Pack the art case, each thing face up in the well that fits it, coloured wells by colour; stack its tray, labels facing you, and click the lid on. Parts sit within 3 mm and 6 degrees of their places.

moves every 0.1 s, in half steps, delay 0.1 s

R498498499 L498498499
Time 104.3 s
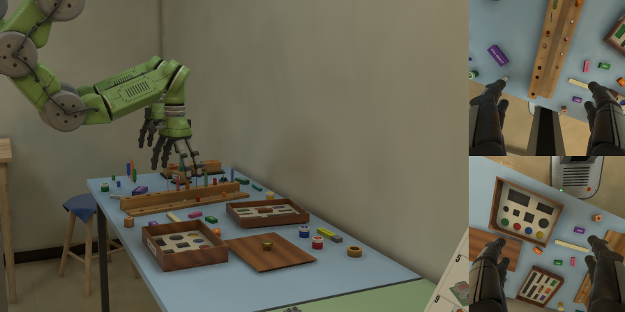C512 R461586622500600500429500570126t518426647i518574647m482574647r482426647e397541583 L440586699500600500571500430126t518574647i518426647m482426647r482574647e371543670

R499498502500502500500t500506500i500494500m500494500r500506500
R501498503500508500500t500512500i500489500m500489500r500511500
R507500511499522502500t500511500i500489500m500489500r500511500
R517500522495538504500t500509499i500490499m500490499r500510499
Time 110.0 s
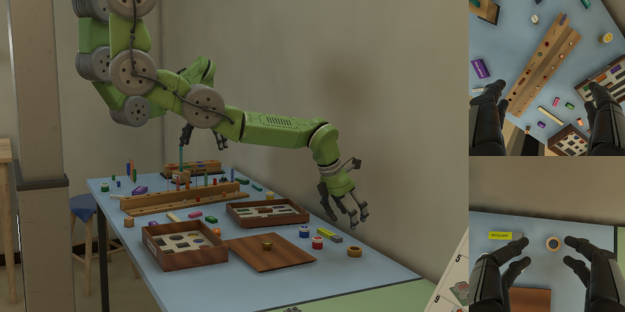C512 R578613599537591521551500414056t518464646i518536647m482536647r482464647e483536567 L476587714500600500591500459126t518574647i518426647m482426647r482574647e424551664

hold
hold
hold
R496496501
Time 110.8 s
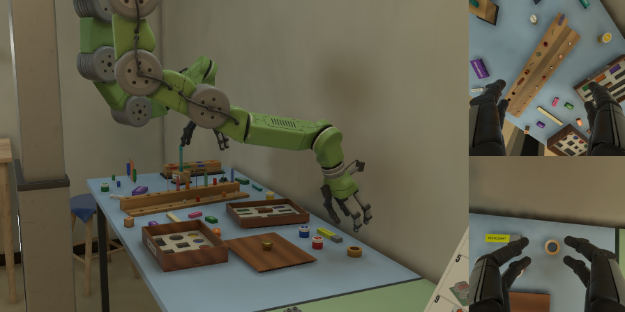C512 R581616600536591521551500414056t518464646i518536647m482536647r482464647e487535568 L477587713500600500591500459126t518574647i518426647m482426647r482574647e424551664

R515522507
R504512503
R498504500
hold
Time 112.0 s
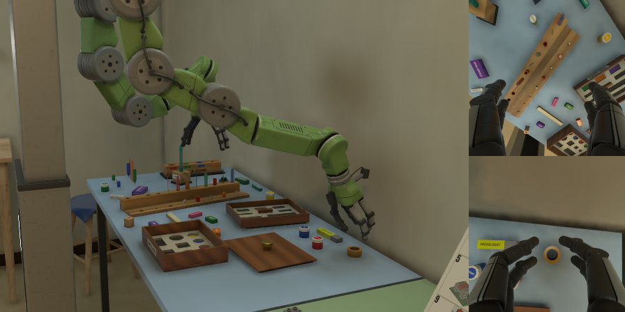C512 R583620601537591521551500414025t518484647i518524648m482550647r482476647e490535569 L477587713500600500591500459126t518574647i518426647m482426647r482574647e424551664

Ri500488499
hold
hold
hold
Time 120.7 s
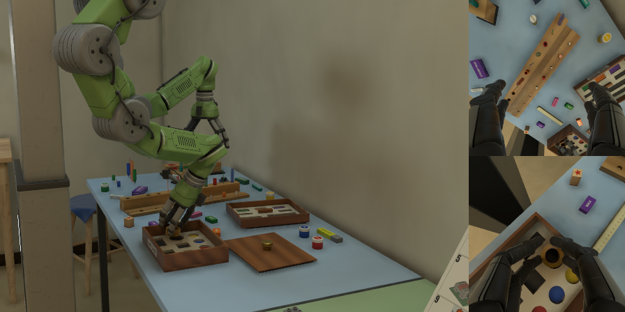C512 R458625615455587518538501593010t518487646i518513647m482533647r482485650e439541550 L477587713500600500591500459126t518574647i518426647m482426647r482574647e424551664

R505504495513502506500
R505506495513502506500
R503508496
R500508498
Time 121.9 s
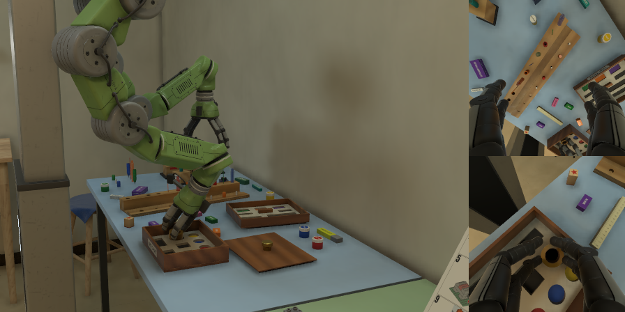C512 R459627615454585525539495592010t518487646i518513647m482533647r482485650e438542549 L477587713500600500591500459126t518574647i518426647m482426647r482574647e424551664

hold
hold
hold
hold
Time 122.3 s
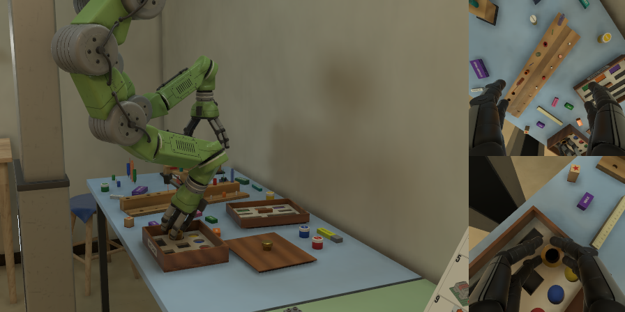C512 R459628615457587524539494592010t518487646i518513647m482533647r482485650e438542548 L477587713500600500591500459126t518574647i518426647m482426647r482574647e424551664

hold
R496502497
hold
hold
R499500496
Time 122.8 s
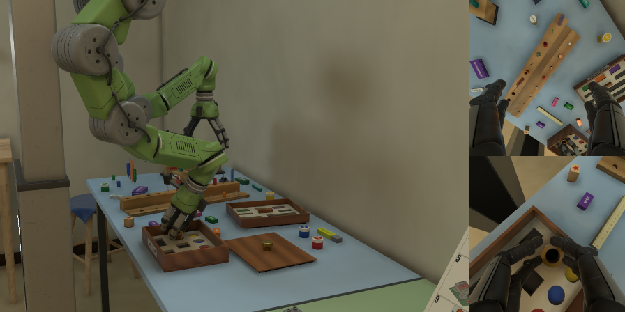C512 R459628615457587524539494592010t518487646i518513647m482534647r482486649e438542548 L477587713500600500591500459126t518574647i518426647m482426647r482574647e424551664

hold
Rt500499500i500502500m500507500r500498500
Rm500511500r500496500
Rm500514499r500494500
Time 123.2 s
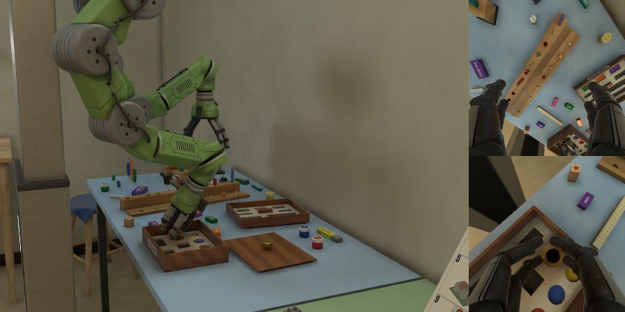C512 R459628615457587524539494592011t518486647i518513647m482537648r482485649e438542548 L477587713500600500591500459126t518574647i518426647m482426647r482574647e424551664

Rt500499500m500507499r500497500
Rm500498500r500499499
Rm500494500r500501498
Rm500494500
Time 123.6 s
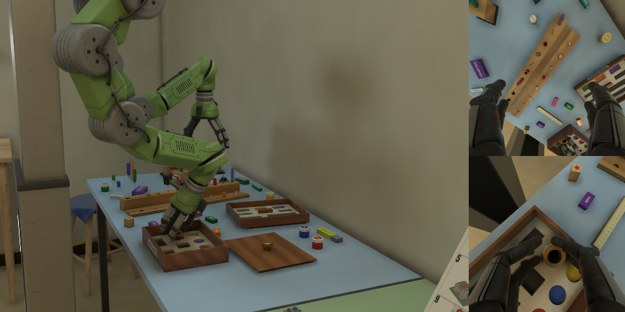C512 R459628615457587524539494592013t518485647i518514647m482544647r482482649e438542548 L477587713500600500591500459126t518574647i518426647m482426647r482574647e424551664

hold
R498500500r500500499
hold
hold
Rr500499500
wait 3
R498498500501500506500
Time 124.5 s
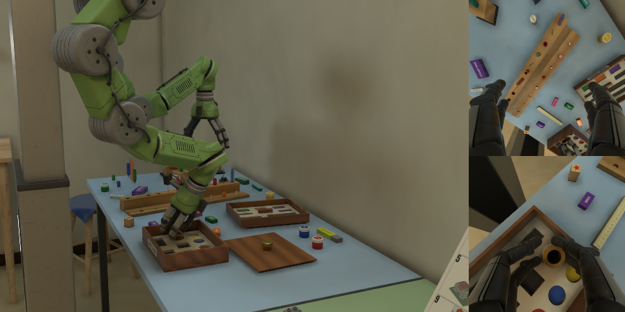C512 R459628615457587524539494592013t518485647i518514647m482540647r482482647e438542548 L477587713500600500591500459126t518574647i518426647m482426647r482574647e424551664

R500498500500498514500
R502496502500498522500
R502494502501498529500
R500494502502498527500
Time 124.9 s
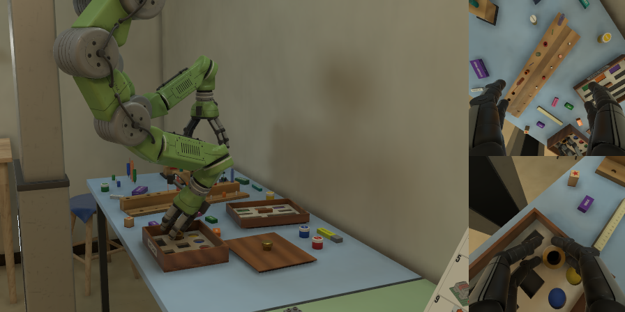C512 R459627615446581524539499592013t518485647i518514647m482540647r482482647e443543554 L477587713500600500591500459126t518574647i518426647m482426647r482574647e424551664

R500496502501498518500
R498498500500500510500
hold
hold
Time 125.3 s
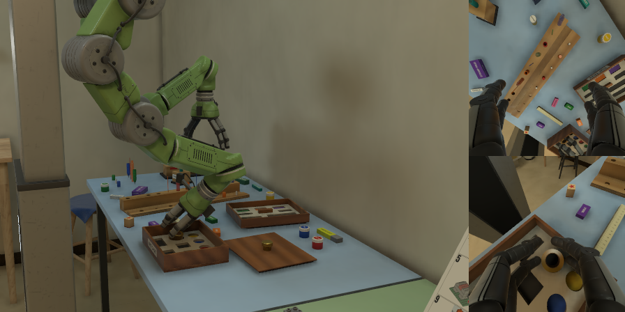C512 R459626616436573524538503592013t518485647i518514647m482540647r482482647e446544557 L477587713500600500591500459126t518574647i518426647m482426647r482574647e424551664

hold
Rt500502500i500499500m500491500r500508500
Rm500490500r500509500
Rr500509500
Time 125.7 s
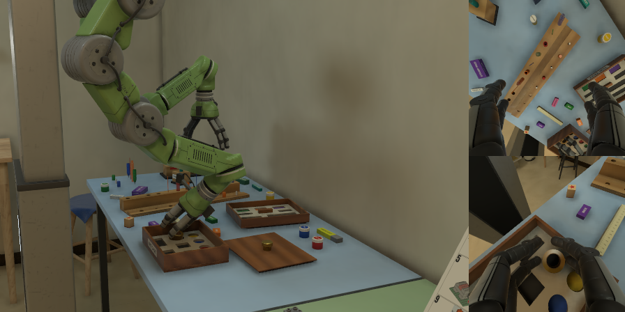C512 R459626616436573524538503592011t518487647i518514647m482536647r482485648e446544557 L477587713500600500591500459126t518574647i518426647m482426647r482574647e424551664

Ri500499500m500487499r500511498
Rm500485498r500512497
hold
hold
Rr500512496
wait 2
R498494498
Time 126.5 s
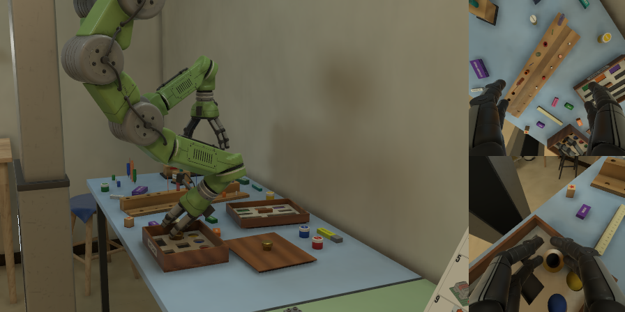C512 R459626616436573524538503592010t518487647i518513647m482535648r482486649e446544557 L477587713500600500591500459126t518574647i518426647m482426647r482574647e424551664

R498486498
R498482500
R498484500
R500490500
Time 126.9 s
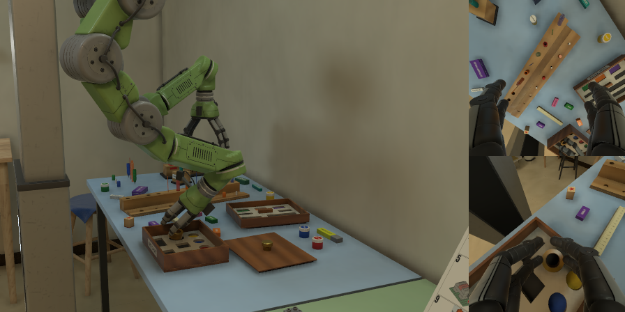C512 R459624615437573524538503592010t518487647i518513647m482535648r482485649e445543557 L477587713500600500591500459126t518574647i518426647m482426647r482574647e424551664

R500494500
hold
hold
R498500498
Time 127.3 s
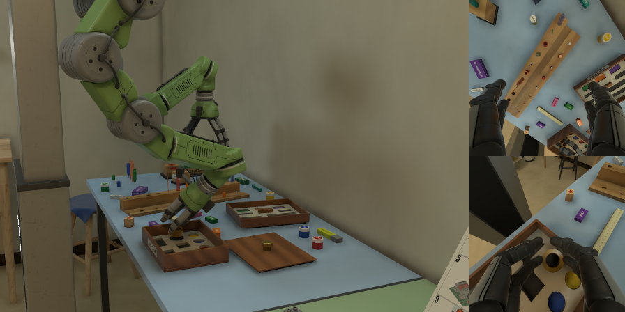C512 R459623616436573524538503592010t518487647i518513647m482535648r482485649e445542557 L477587713500600500591500459126t518574647i518426647m482426647r482574647e424551664

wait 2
R498500500499500496500
R496502499496500489500
R494504501493500481500
R491506503494500477500
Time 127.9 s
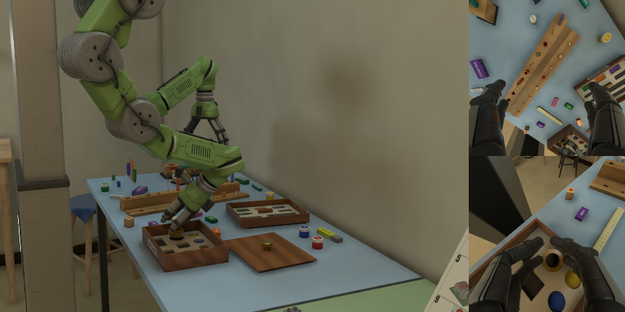C512 R458623616440577522538503592010t518487647i518513647m482535648r482485649e443542554 L477587713500600500591500459126t518574647i518426647m482426647r482574647e424551664

R494508501495500481500
R496510499498500488500
R498510500
R500510498
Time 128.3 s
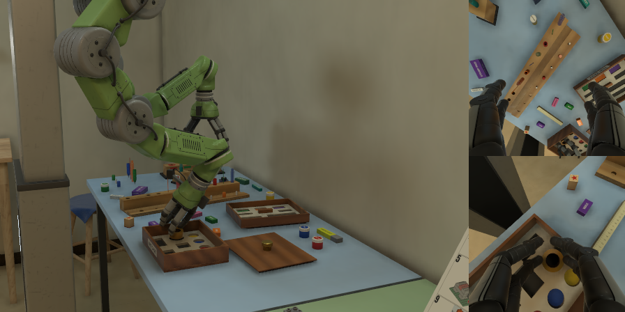C512 R458626616450585520539501592010t518487647i518513647m482535648r482485649e441542552 L477587713500600500591500459126t518574647i518426647m482426647r482574647e424551664

R502506498
hold
R501502496
hold
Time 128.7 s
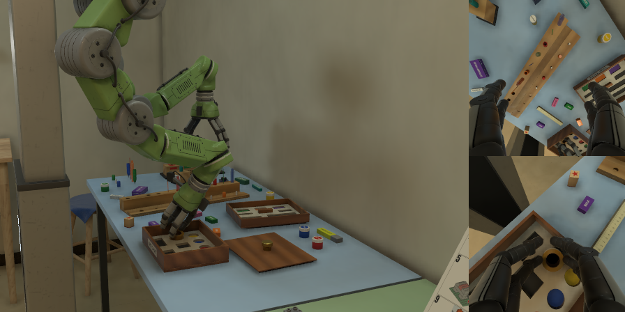C512 R458627616450584520539501592010t518487647i518513647m482535648r482485649e441542552 L477587713500600500591500459126t518574647i518426647m482426647r482574647e424551664

R500502498499500496500
R498502500497500493500
R496504499497500491500
R494504499497500491500
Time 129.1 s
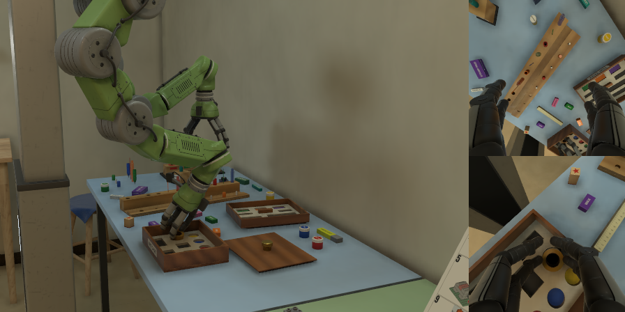C512 R458627616453586519539501592010t518487647i518513647m482535648r482485649e441542551 L477587713500600500591500459126t518574647i518426647m482426647r482574647e424551664

R496502499
hold
hold
Ri500502500m500504500r500498500
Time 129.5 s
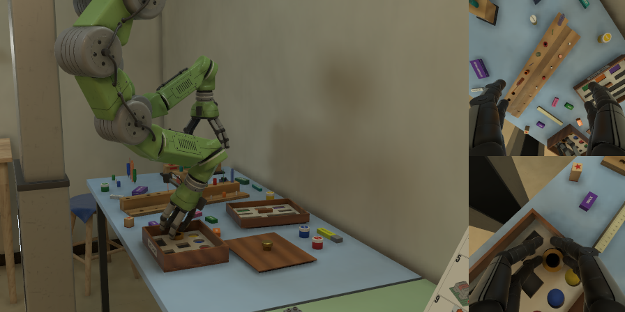C512 R458628616456588518539501592010t518487647i518513647m482535648r482485649e440542551 L477587713500600500591500459126t518574647i518426647m482426647r482574647e424551664

Rm500507500r500496500
Rm500510500r500495500
Rm500506500r500497500
Rm500500499r500499499
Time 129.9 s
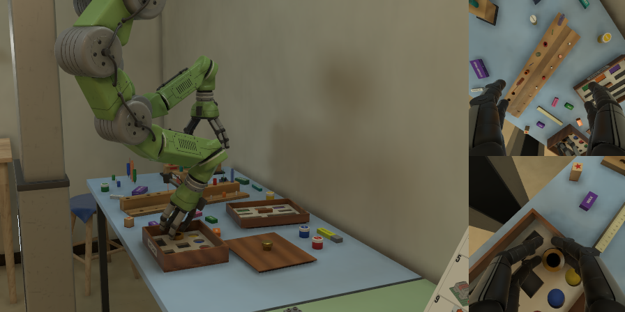C512 R458628616455588518539501592012t518487647i518515647m482542648r482482649e440542551 L477587713500600500591500459126t518574647i518426647m482426647r482574647e424551664

Rm500497499r500500498
Rm500497499
Rm500498500
Rr500499499
Rm500499500
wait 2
R498490498
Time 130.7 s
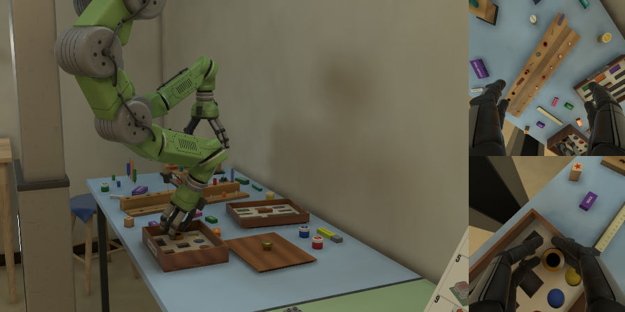C512 R458628616455588518539501592012t518487647i518515647m482539647r482481647e440542551 L477587713500600500591500459126t518574647i518426647m482426647r482574647e424551664

R498480498
R498476500
R498478498
R498486500
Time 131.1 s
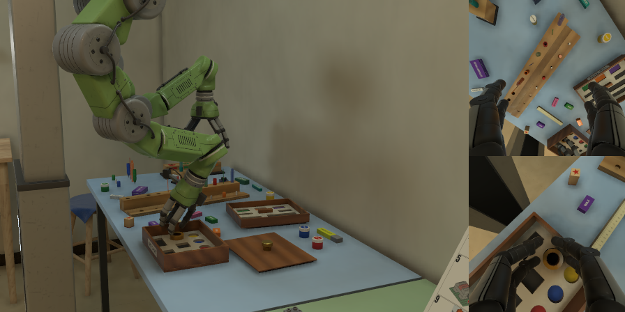C512 R458623616456588518539501592012t518487647i518515647m482539647r482481647e440541550 L477587713500600500591500459126t518574647i518426647m482426647r482574647e424551664

hold
hold
hold
R507492497500502500500t500489500i500509500m500485500r500495500
R519482497500508500500t500483500i500515500m500491500r500489500
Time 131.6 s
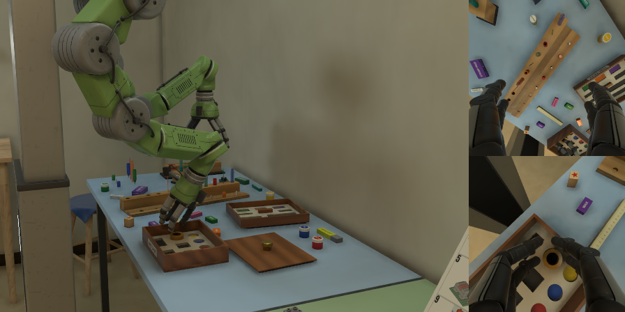C512 R458622616456588518539501592016t518485647i518516647m482537647r482480647e440540550 L477587713500600500591500459126t518574647i518426647m482426647r482574647e424551664

R543474495500520502500t500484500i500515500m500495500r500489500
R570472493502532502500
R596480493502544502500m500501500
R613492492502552502500
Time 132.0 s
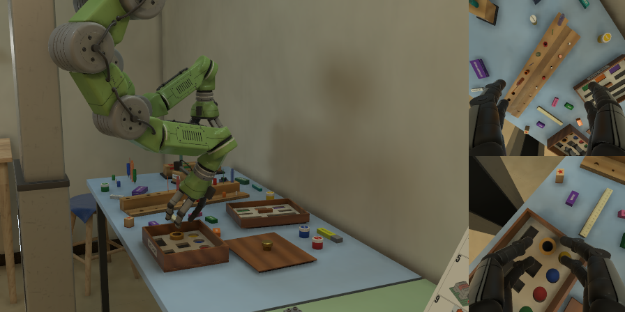C512 R470618615458587526555501584045t518469647i518530647m482531647r482470647e440539553 L477587713500600500591500459126t518574647i518426647m482426647r482574647e424551664

R619498491502554500500
R621500489502556500500
R621500489502556500500
R621498491502556500500
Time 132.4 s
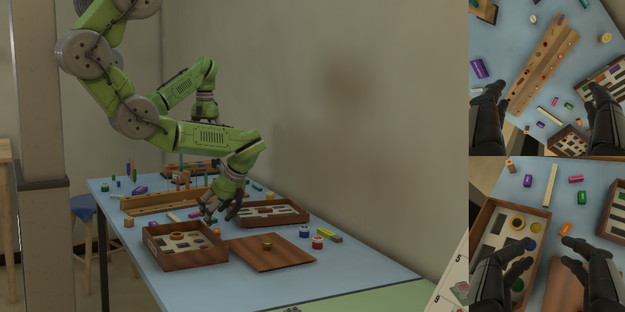C512 R496617614470585543583501555046t518469647i518531647m482531647r482469647e449541558 L477587713500600500591500459126t518574647i518426647m482426647r482574647e424551664

R619500491502554498500
R619500491502554498500
R621500493504556499500
R621498493505558497500
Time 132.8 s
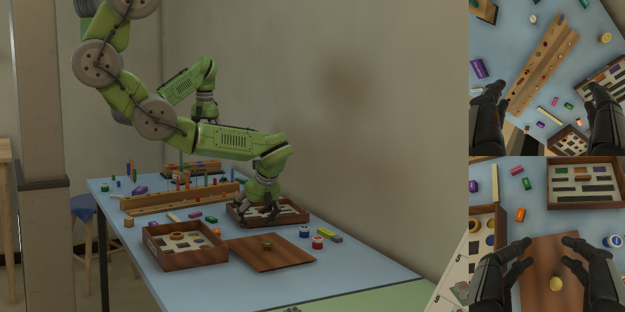C512 R523617613489584553598501518046t518469647i518531647m482531647r482469647e460541561 L477587713500600500591500459126t518574647i518426647m482426647r482574647e424551664

R619500493503556496500
R614500494503554496500
R602498496503548496500
R584498495503540496500
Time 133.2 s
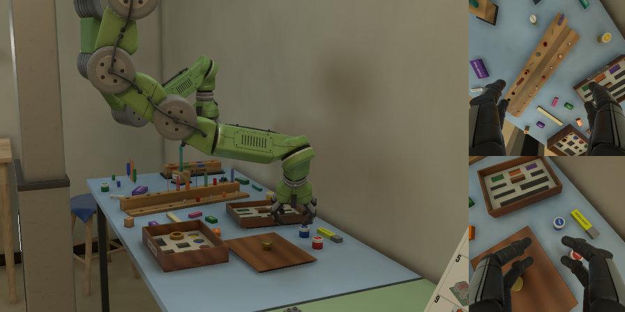C512 R551617611514582555597501475046t518469647i518531647m482531647r482469647e471541562 L477587713500600500591500459126t518574647i518426647m482426647r482574647e424551664

R555498497500528498500
R526498500500514498500
R508498501500506498500
R500500500
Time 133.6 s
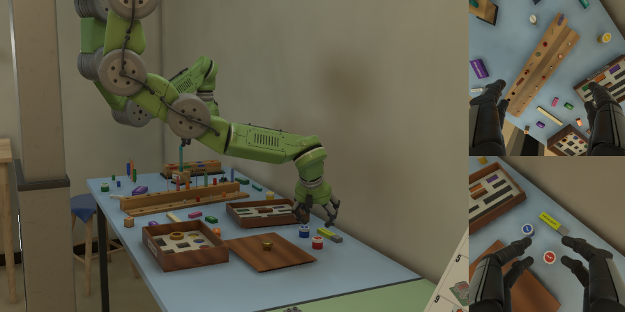C512 R559617611521582553593500463046t518469647i518531647m482531647r482469647e474540563 L477587713500600500591500459126t518574647i518426647m482426647r482574647e424551664

hold
hold
hold
hold
hold
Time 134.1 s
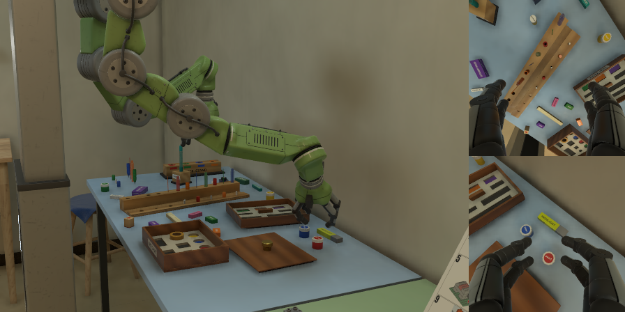C512 R559617611522582553593500462046t518469647i518531647m482531647r482469647e474540563 L477587713500600500591500459126t518574647i518426647m482426647r482574647e424551664

R498498500
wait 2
R500506500
R502518502
R504538503
R504552501
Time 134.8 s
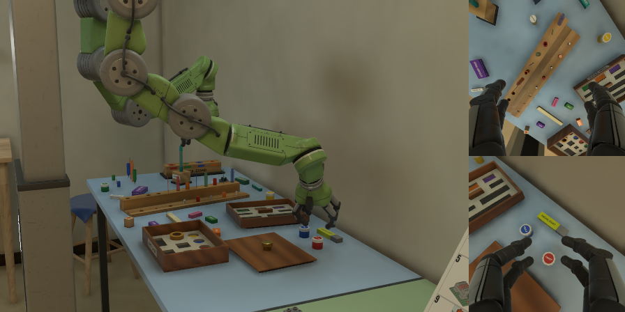C512 R560620612522582553593500462046t518469647i518531647m482531647r482469647e476541564 L477587713500600500591500459126t518574647i518426647m482426647r482574647e424551664

R502544500
R500526500
hold
R496500497
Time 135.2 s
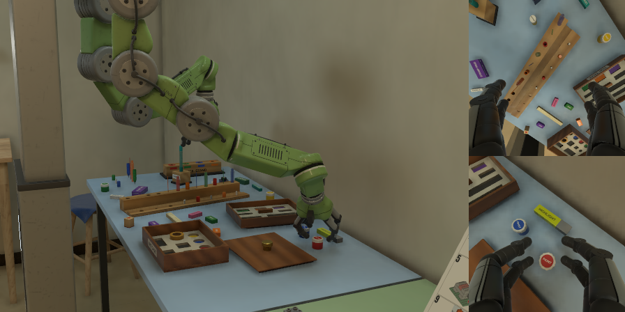C512 R561628612522582553593500462046t518469647i518531647m482531647r482469647e479542564 L477587713500600500591500459126t518574647i518426647m482426647r482574647e424551664

hold
hold
Rt500509500i500491500m500492500r500508500
R500500500t500517500i500491501m500490501r500509501
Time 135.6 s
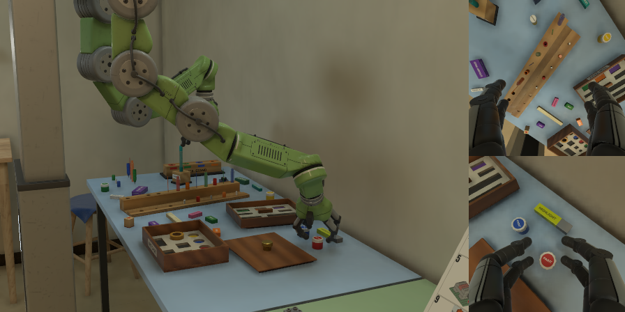C512 R560628612522582553593500462046t518469647i518531647m482531647r482469647e479542564 L477587713500600500591500459126t518574647i518426647m482426647r482574647e424551664

Rt500516500i500491501m500490501r500509501
Ri500490500m500490500r500510500
Ri500489499m500490499r500511499
Ri500492499m500487498r500512499
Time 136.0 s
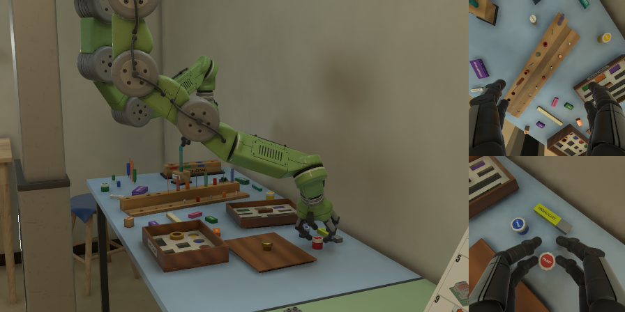C512 R561628612522582553593500462017t518486647i518519648m482521648r482479648e479542564 L477587713500600500591500459126t518574647i518426647m482426647r482574647e424551664

Rm500487497r500512498
Rr500512497
hold
hold
R499494492
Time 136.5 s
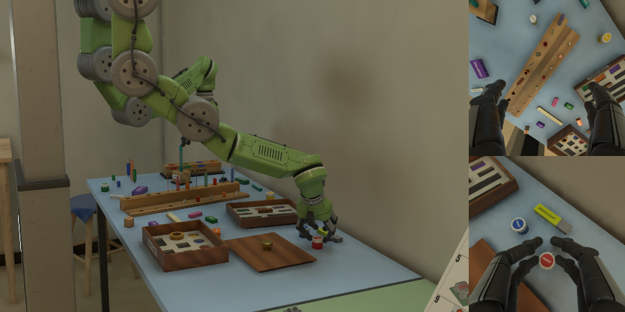C512 R561628612522582553593500462011t518487647i518513647m482520649r482479649e479542564 L477587713500600500591500459126t518574647i518426647m482426647r482574647e424551664

R502486478500502500500
R508466451500506498500
R512444423499508496500
R510432398499510496500
